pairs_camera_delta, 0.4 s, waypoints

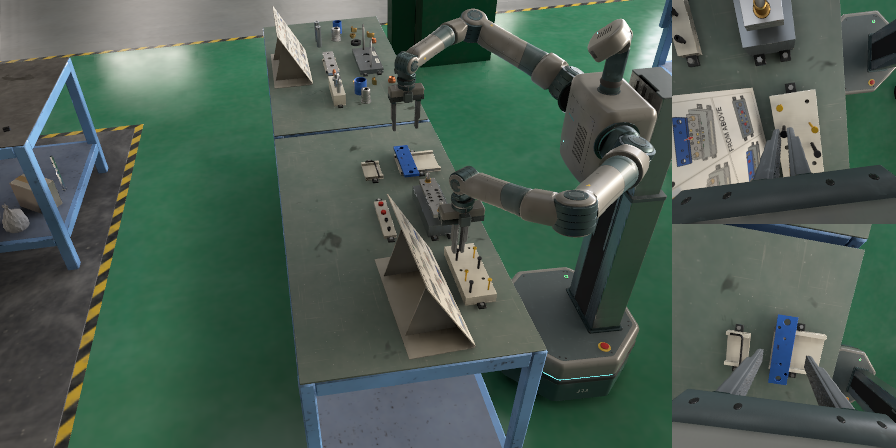R 268 -380 2342, 5 77 63, 99 -13 8, 76. L 382 76 1897, 5 77 63, 99 -12 7, 13. Base. Camera 1360, -5 -77 -63

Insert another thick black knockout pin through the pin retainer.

R: rotation rx=+0.1 ry=+0.0 rz=+0.0 | L: position x=-2 y=-25 z=-19 grip=-12 | base forward=+0 left=+0 turn_left=+0.0
